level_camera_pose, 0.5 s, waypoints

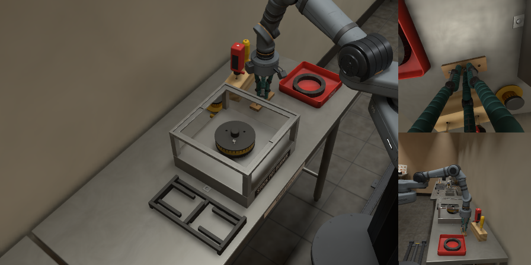R 176 1060 1201, 0 100 1, -15 0 -99, 17. Base. Camera 1087, -5 72 69, 100 7 0
R544765550500600501485500401017 B500500500

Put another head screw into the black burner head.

R544765550499600501486501401000
